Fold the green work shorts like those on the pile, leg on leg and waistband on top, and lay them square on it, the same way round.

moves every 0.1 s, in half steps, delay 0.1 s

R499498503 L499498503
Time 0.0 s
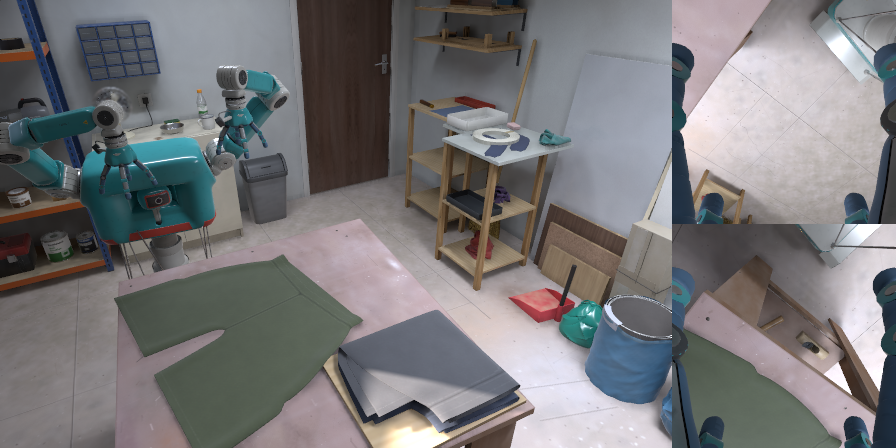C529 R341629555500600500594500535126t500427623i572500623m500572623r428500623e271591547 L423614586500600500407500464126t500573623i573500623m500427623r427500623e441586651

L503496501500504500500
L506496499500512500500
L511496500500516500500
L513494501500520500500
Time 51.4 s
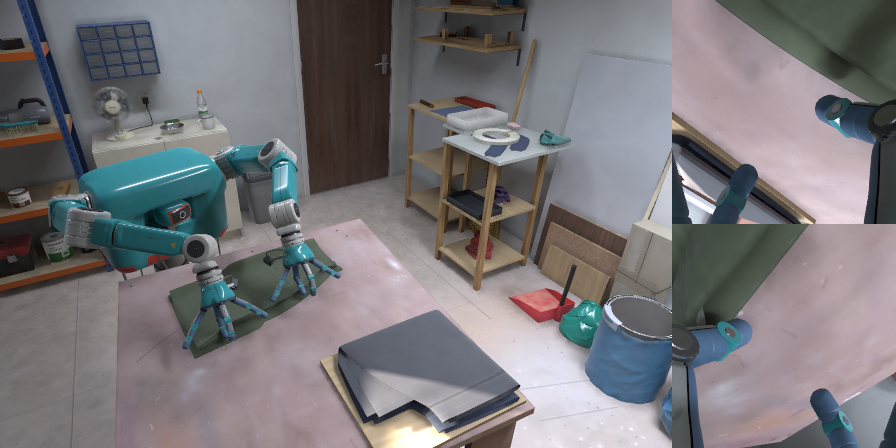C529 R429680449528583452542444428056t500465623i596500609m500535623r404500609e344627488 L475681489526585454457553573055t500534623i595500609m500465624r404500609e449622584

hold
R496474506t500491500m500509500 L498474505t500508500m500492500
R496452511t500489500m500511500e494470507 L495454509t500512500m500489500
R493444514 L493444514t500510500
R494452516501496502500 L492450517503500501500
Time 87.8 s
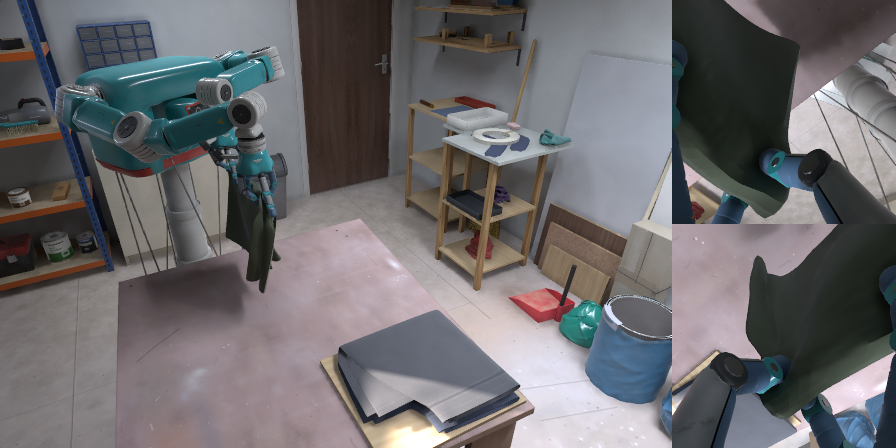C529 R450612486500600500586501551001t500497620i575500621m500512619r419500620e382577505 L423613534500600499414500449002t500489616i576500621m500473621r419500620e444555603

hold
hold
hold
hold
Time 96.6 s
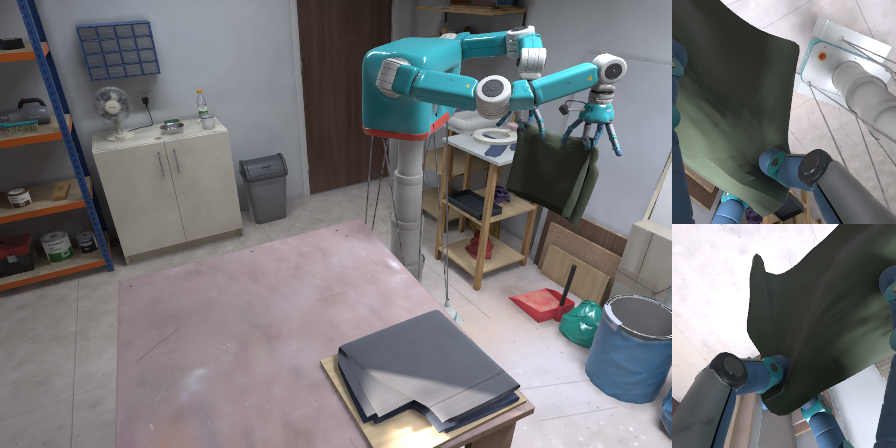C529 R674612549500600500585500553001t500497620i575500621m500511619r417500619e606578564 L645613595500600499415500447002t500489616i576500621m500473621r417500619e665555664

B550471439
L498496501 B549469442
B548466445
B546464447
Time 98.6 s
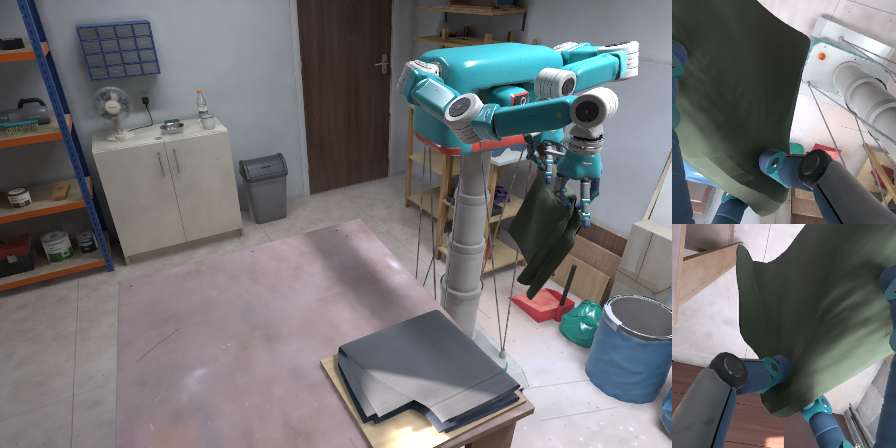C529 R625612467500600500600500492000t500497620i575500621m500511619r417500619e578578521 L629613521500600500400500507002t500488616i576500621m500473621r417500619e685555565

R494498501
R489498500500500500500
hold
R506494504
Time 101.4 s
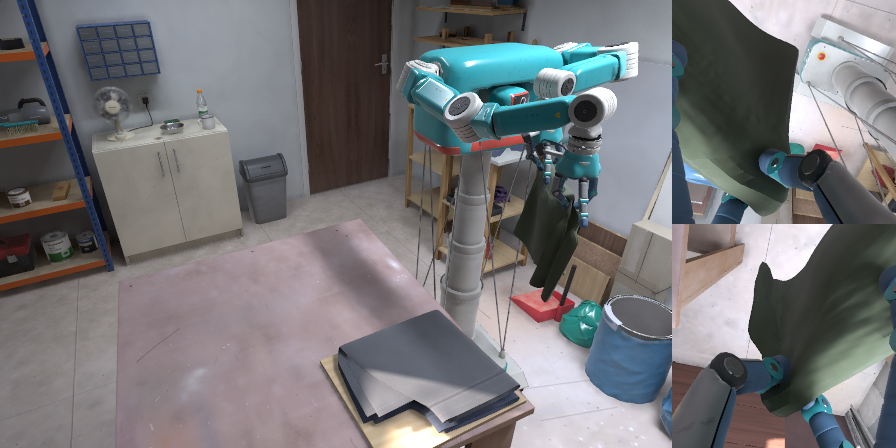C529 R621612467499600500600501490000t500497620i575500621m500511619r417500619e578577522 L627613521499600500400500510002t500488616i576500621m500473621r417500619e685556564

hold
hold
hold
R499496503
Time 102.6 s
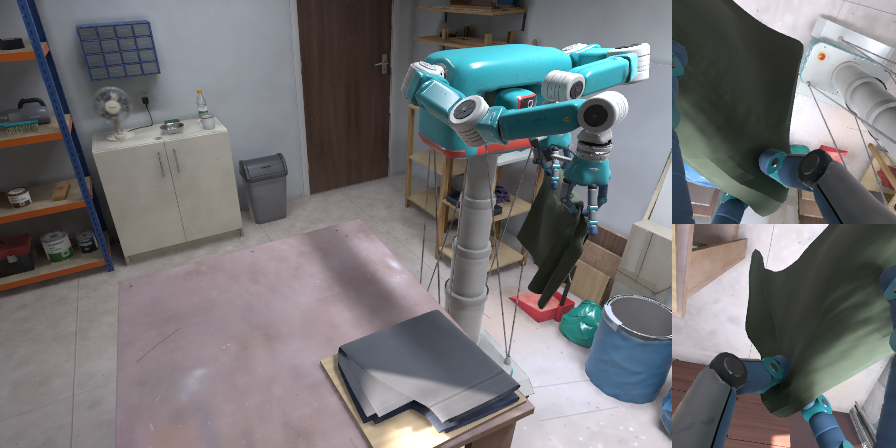C529 R623612456499600500599500489000t500497620i575500621m500511619r417500619e579577514 L629613510500600500401500511002t500488616i576500621m500473621r417500619e687556555

B558501506
B564501506
B567501506
B567502506
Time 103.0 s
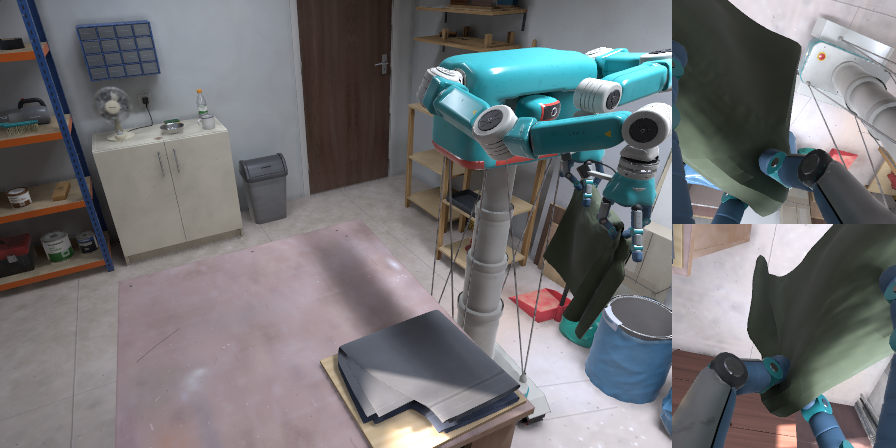C529 R632612428499600500599501489000t500497620i575500621m500511619r417500619e589577483 L639613482500600500401500511002t500488616i576500621m500473621r417500619e697556525

B565502505
B562502501
B556502499
B548502498
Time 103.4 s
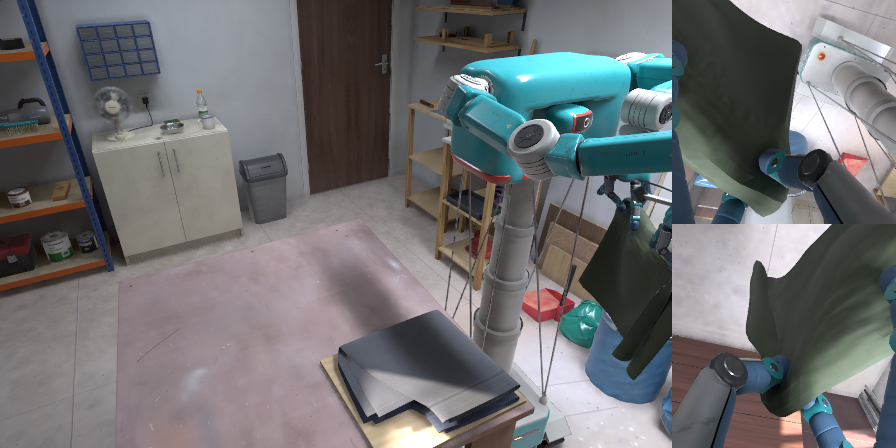C529 R643612403499600500600501491000t500497620i575500621m500511619r417500619e599577458 L648613457499600500400499509002t500488616i576500621m500473621r417500619e706555501

B540502497
B529502496
B518502496
B507502494
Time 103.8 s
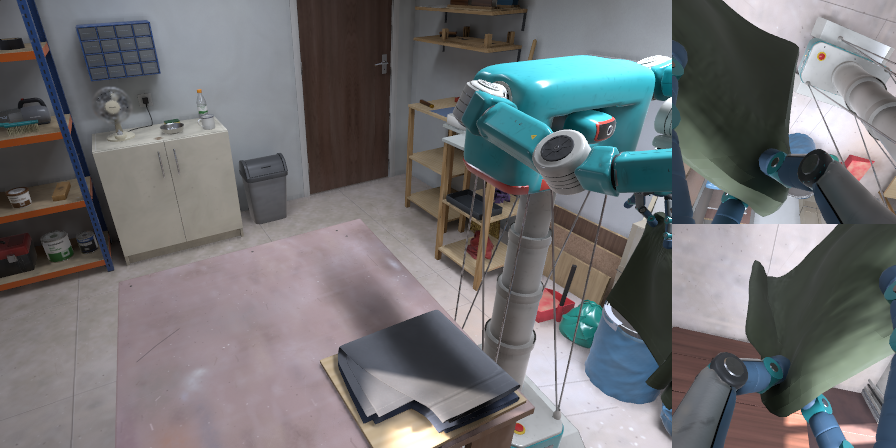C529 R648612391499600500600501491000t500497620i575500621m500511619r417500619e603577447 L653613445499600500400499509002t500488616i576500621m500473621r417500619e710555490

B503502491
B503502487
B505501478
R499498498 B508500467
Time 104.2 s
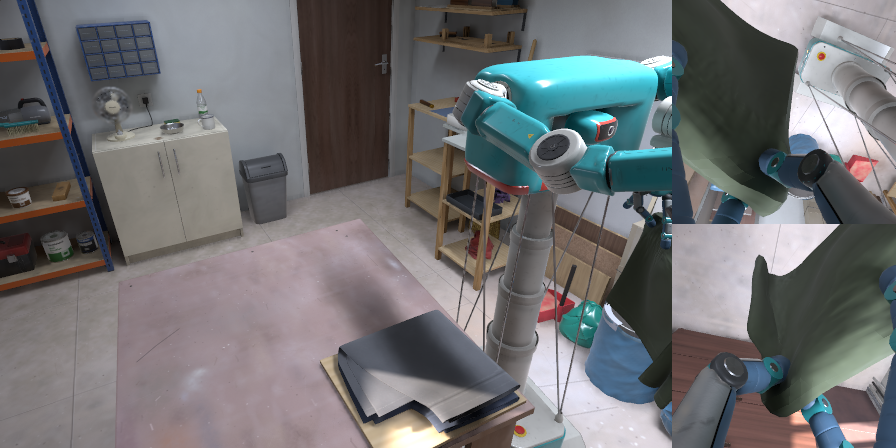C529 R644612390499600500599501488000t500497620i575500621m500511619r417500619e602577446 L650613444499600500401500512002t500488616i576500621m500473621r417500619e710555487

B510499459
R496498502 L496496502 B512498452
R496498502 B514496447
R498498501500502500500 B516494443
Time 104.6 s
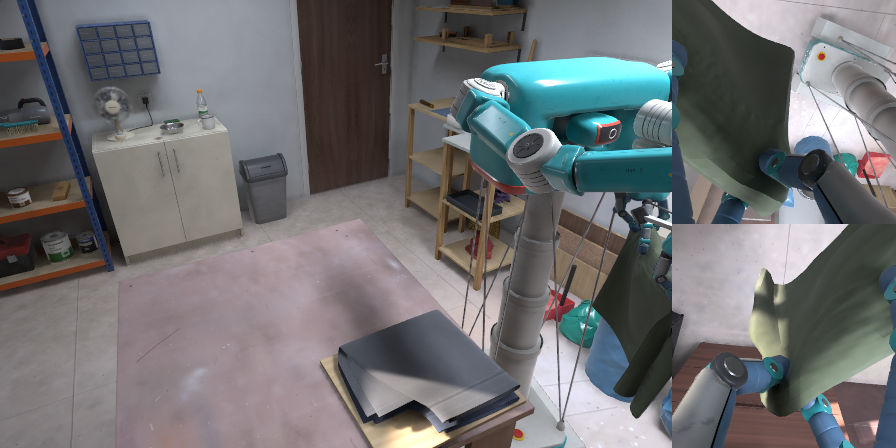C529 R624612388499600500597501475000t500497620i575500621m500511619r417500619e592577448 L639613441499600500403499525002t500488616i576500621m500473621r417500619e704556476

B518492441
R497496499 B520489440
L498498501 B521486444
B521484444
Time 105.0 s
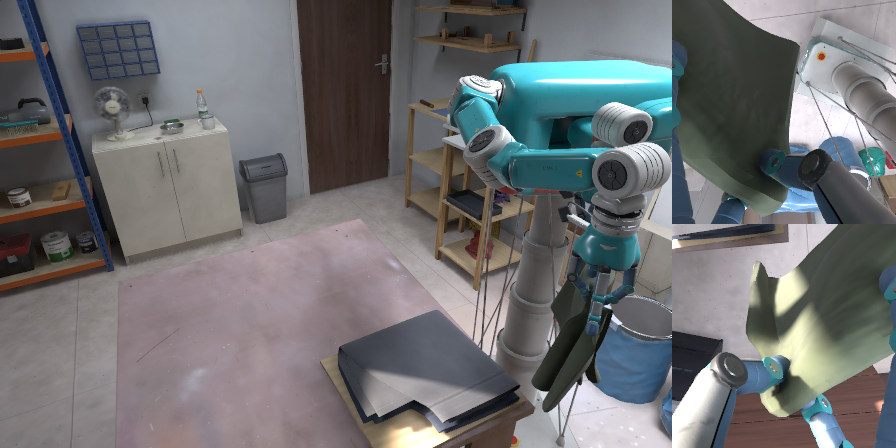C529 R587612390499600500587501450000t500497620i575500621m500511619r417500619e570577458 L615613437499600500413500549002t500489616i576500621m500474621r417500619e685556453

B523481443
B525478442
B526476440
B525474439
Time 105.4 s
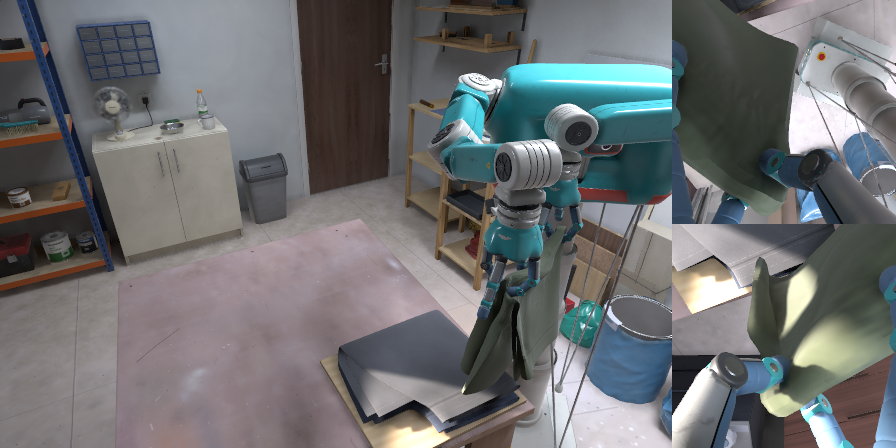C529 R559612398499600500575501433000t500497620i575500621m500511619r417500619e558577466 L595613438499600500425500566002t500489616i576500621m500474621r417500619e671556441

B524472443
B523469447
B522466451
B521464453
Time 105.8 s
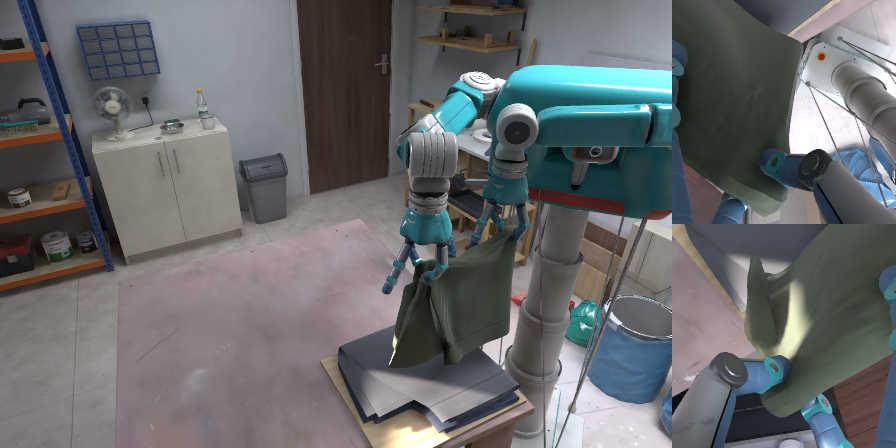C529 R529612412499600500557501418000t500497620i575500621m500511619r417500619e544577478 L574613443499600500442500582002t500489616i576500621m500474621r417500619e647556428

B519462458
B517459465
B515457473
B512455479
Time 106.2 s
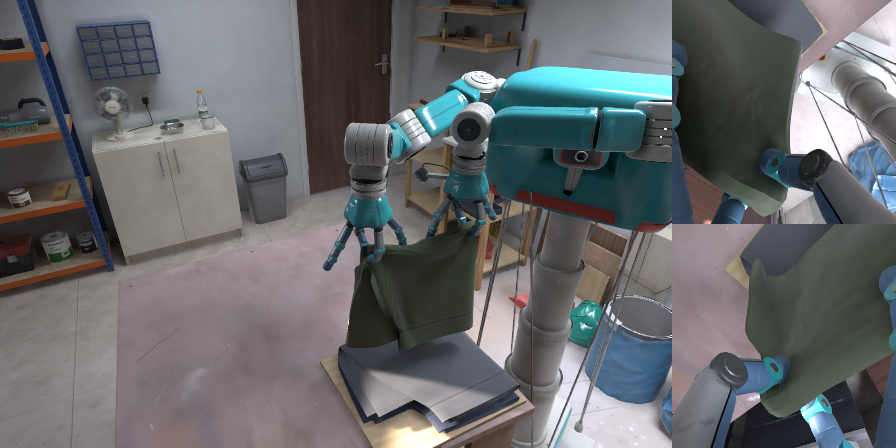C529 R508612427500600500541501409000t500497620i575500621m500511619r417500619e534577490 L558613449500600500458500591002t500489616i576500621m500474621r417500619e627556421

B509454487
R503496503 B507452495
R505494502 B504451504
B501450512
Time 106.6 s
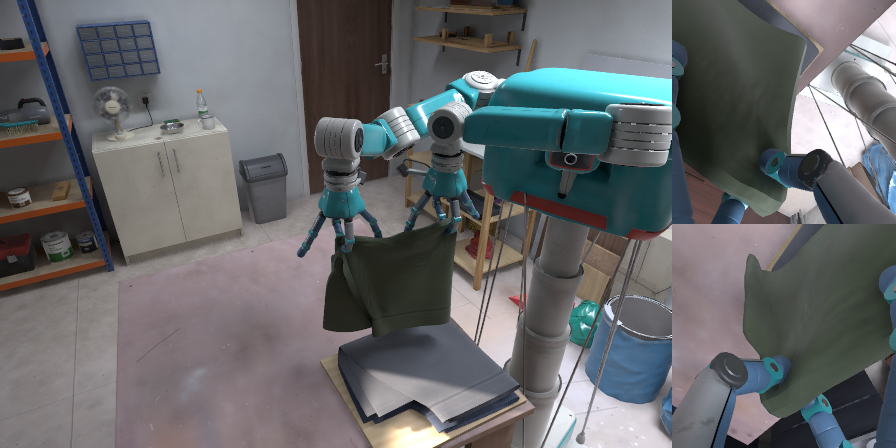C529 R497612435500600501531501405000t500497620i575500621m500511619r417500619e529577498 L549613453500600500468500595002t500489616i576500621m500474621r417500619e613556418

R504494500
hold
hold
hold
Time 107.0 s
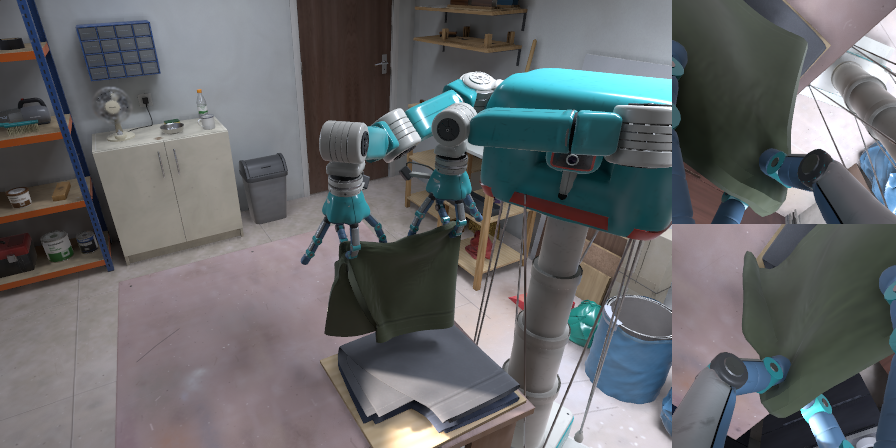C529 R501612428500600501536501407000t500497620i575500621m500511619r417500619e529577493 L551613448499600500463499593002t500488616i576500621m500474621r417500619e616556417

hold
hold
hold
hold
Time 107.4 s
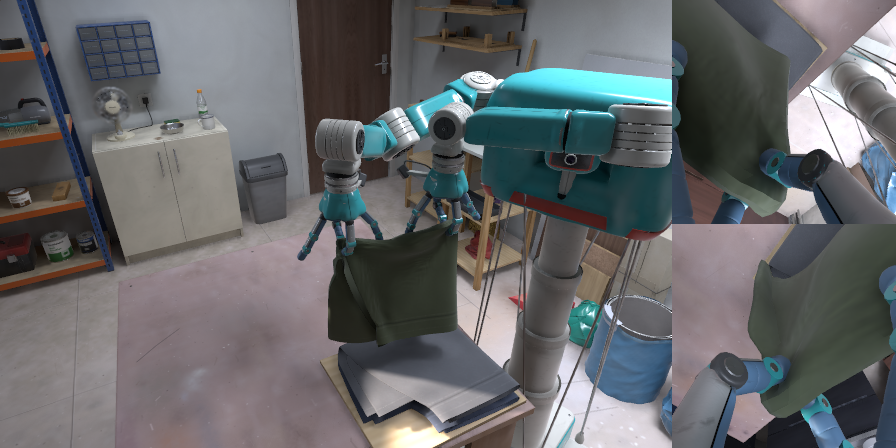C529 R499612432500600501534501406000t500497620i575500621m500511619r417500619e529577495 L550613450500600500465500594002t500488616i576500621m500474621r417500619e614556417

hold
hold
B500500500
hold
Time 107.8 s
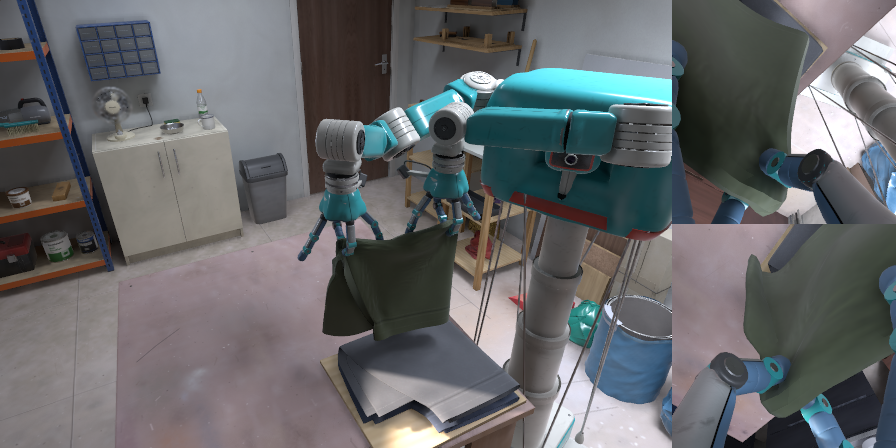C529 R499612430500600501535501406000t500497620i575500621m500511619r417500619e529577493 L550613449500600500464500593002t500489616i576500621m500474621r417500619e615556417

R501496502 L501496502
R495498513500502500500 L497498508500502500500
hold
R506494504 L506494504
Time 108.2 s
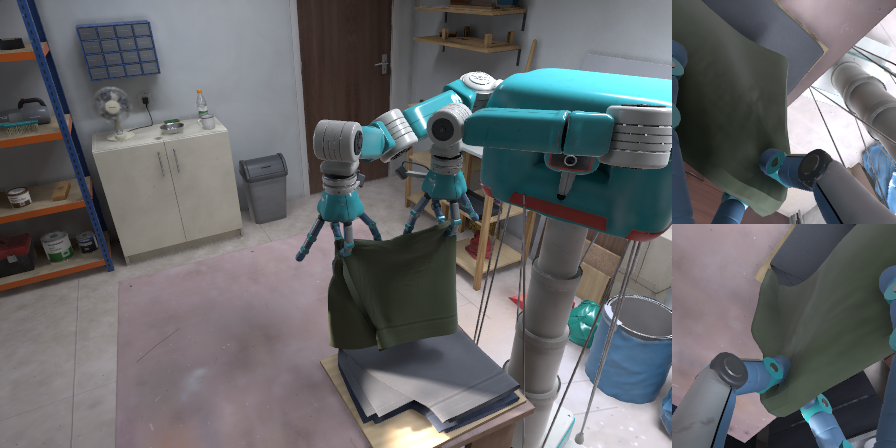C529 R498612433500600501533501406000t500497620i575500621m500511619r417500619e528578495 L549613451500600500466499594002t500489616i576500621m500474621r417500619e614556417

R507496492 L506496493500498500500
R503498492
R499496498500498500500
R503494501 L503496503
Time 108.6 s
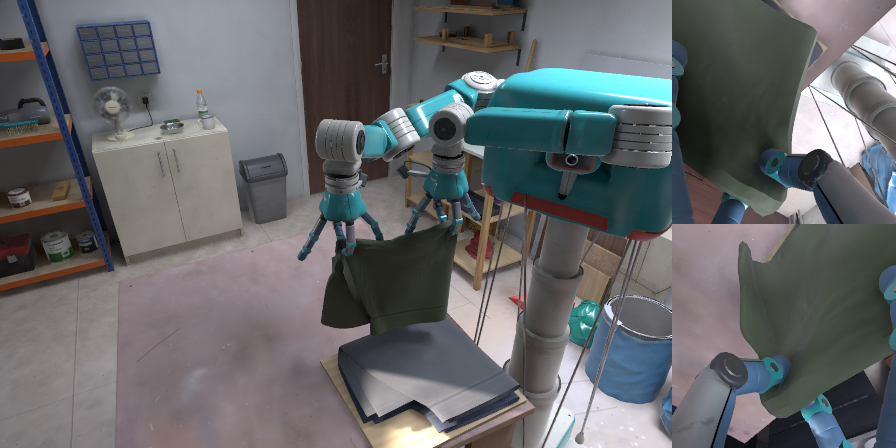C529 R499612432500600501533501406000t500497620i575500621m500511619r417500619e529578495 L550613450500600501466499594002t500488616i576500621m500474621r417500619e614556417

hold
R504496500
hold
hold
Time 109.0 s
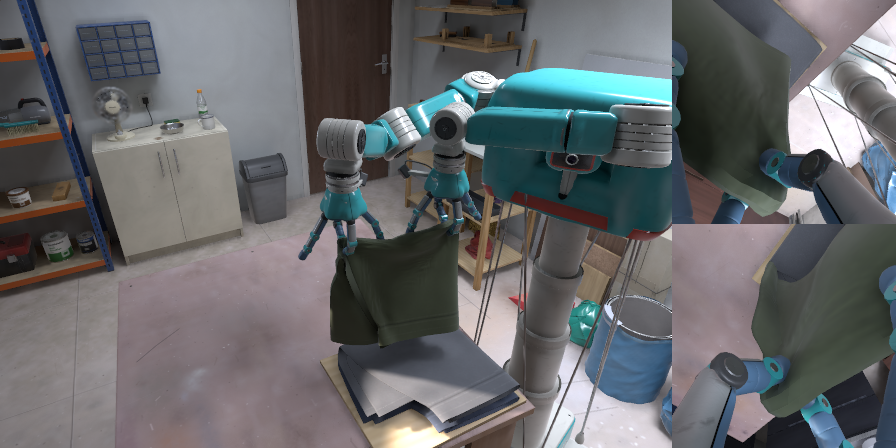C529 R499612432500600501534501406000t500497620i575500621m500511619r417500619e529577495 L550613450500600500466499594002t500488616i576500621m500474621r417500619e614556417

hold
hold
L503496501
hold
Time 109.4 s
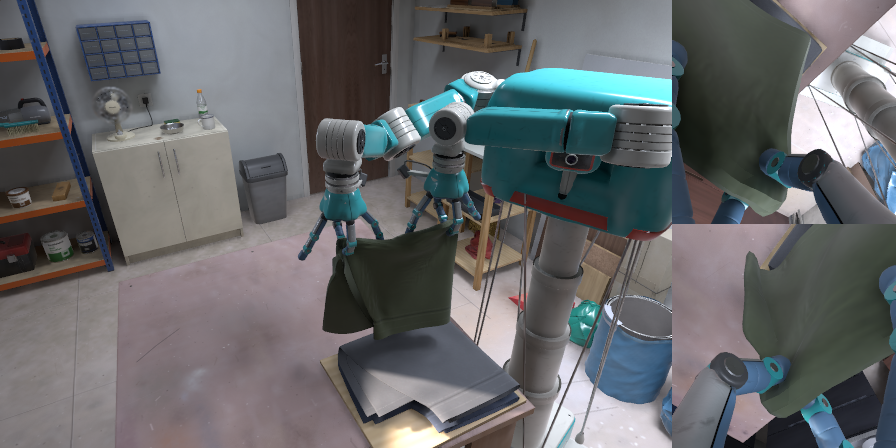C529 R499612432500600501534501406000t500497620i575500621m500511619r417500619e529577495 L550613451500600500466499594002t500488616i576500621m500474621r417500619e614556417

hold
hold
hold
hold
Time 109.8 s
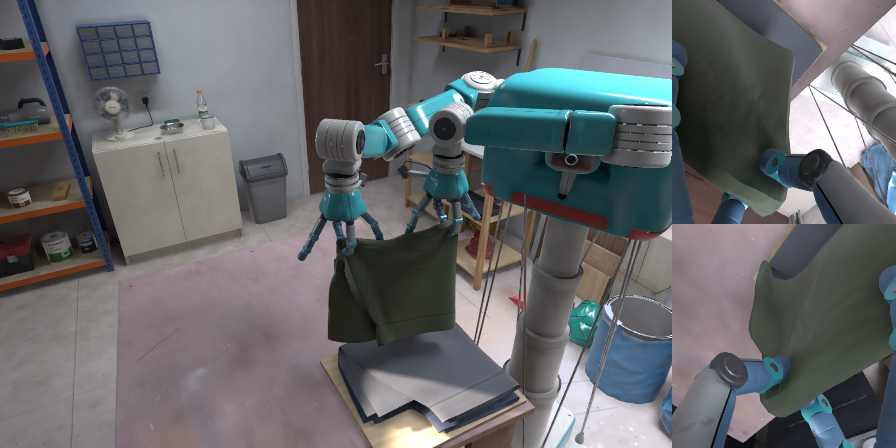C529 R499612432500600501534501406000t500497620i575500621m500511619r417500619e529577495 L550613450500600500466499594002t500488616i576500621m500474621r417500619e614556417

hold
hold
hold
hold
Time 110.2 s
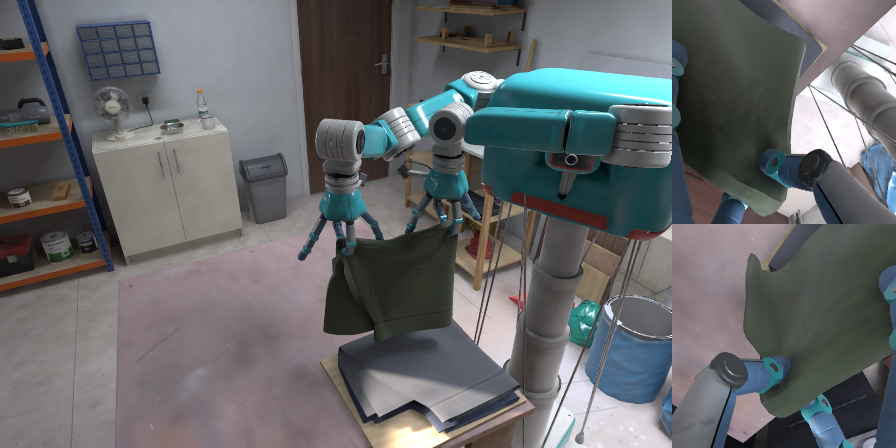C529 R499612432500600501534501406000t500497620i575500621m500511619r417500619e529577495 L550613450500600500466499594002t500488616i576500621m500474621r417500619e614556417

hold
hold
hold
hold
